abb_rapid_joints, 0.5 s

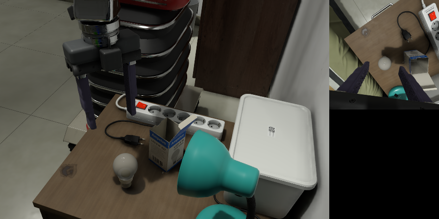R joints -14 54 83 6 38 -40, 662 185 199, 5 9 -100, -76 65 2, 78. Camera 1091 414 611, -75 -20 -63, -31 95 6
MoveAbsJ [-14.5,54.3,83.2,6.4,38.5,-40.0], vmax, fine, tool0;
g_MoveTo 77.6;

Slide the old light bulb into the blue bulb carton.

MoveAbsJ [-16.2,62.4,77.0,10.1,35.6,-57.3], vmax, fine, tool0;
